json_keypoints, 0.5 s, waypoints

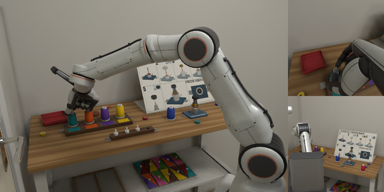R 823 100 939, 47 22 -86, 41 -91 -1, 8, tips 24 45 154, 25 87 157, 9 62 93, -14 60 81, -31 57 74. Base. Camera -62 684 1378, 59 -73 -34, -78 -62 -2
{"arm": {"points": [766.6, 74.3, 1041.9, 817.0, 113.3, 939.2, 828.8, 87.4, 939.1], "thumb": [24.3, 45.0, 154.5], "index": [25.2, 87.4, 156.9], "middle": [9.3, 62.2, 93.2], "ring": [-14.0, 59.6, 81.4], "little": [-31.4, 57.3, 74.3]}, "base": [0.0, 0.0, 0.000]}

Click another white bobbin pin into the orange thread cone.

{"arm": {"points": [736.3, 60.9, 1076.6, 787.6, 98.8, 973.9, 798.9, 72.0, 973.8], "thumb": [24.4, 44.7, 154.6], "index": [24.4, 89.0, 156.9], "middle": [8.3, 61.9, 105.6], "ring": [-14.1, 56.9, 92.7], "little": [-30.4, 55.3, 82.3]}}
